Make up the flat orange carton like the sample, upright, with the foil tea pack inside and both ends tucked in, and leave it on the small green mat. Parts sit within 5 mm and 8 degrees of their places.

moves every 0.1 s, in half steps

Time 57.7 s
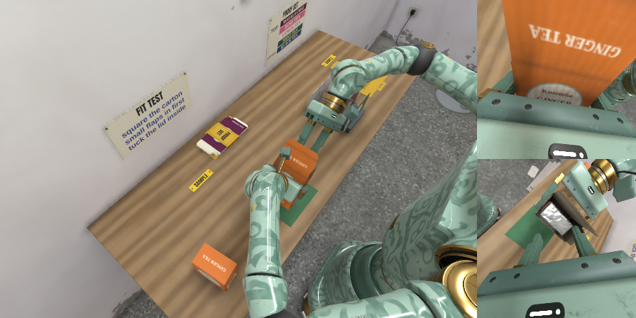C557 R548656362458573446418444488056e636626426 L539676353544570556577502437103e517629251

R502514502497556439522 L516540519538496469500
R498516498500558443500 L514540517536496470500
R494516493503560446520 L514540515536496470500
R486524481505564448500 L513540514537496472500
R478530472508564451513 L511538514537496472500e540600497
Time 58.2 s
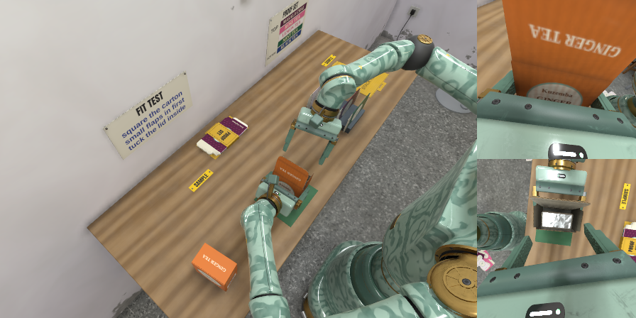C557 R545661360476591467409491540109e623615417 L543687357557533575579500439103e523650247

R480530472508552463500 L508530510530496477500e543592501
R486522481507538478500 L507522505521498483500e537568502
R496510491504520489500 L505510503e521534504
hold
L502498500500500500500
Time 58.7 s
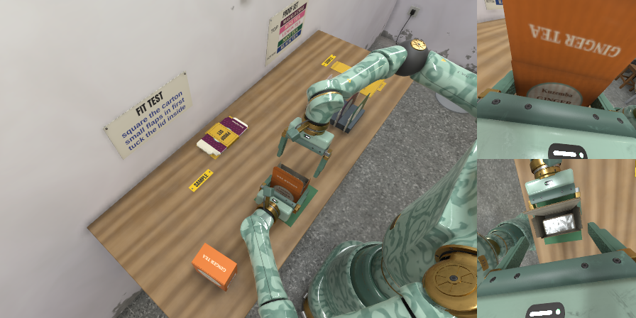C557 R543665357484596475420502560110e614612408 L543691359559518579580500440103e530665247

R500500500
L502500500
L502502500
L502506500
L500508500e509514502
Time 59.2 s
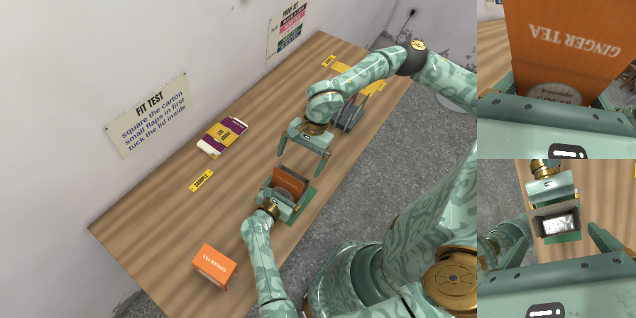C557 R543666357484596475420502560110e614613408 L544692358559517579580500440103e530665247

L500508500e511518504
L502498500e498496500
hold
hold
hold
L500498500
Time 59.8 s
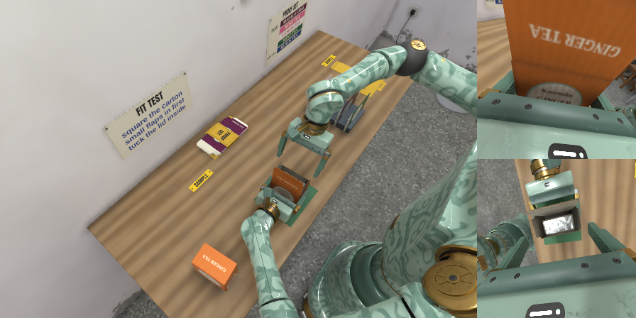C557 R543666357484596475420502560110e614613408 L544692359559517579580500440103e531665247

hold
R500500498
R494516489500500502500
R488534480499498504500
R488550482499498504500
R496556491
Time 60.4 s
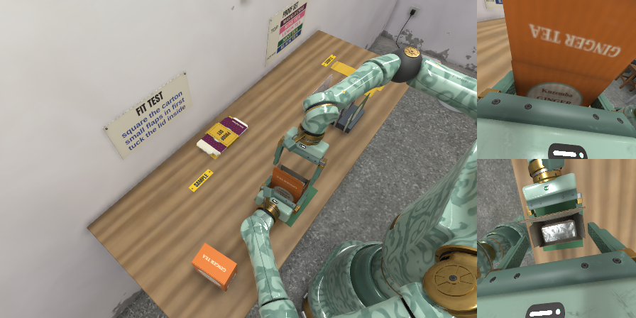C557 R540674354482595475419500559110e612617406 L543692359559517579580500440103e531665247

R499538496
R502514498
R502500500
hold
R500498500500500500460
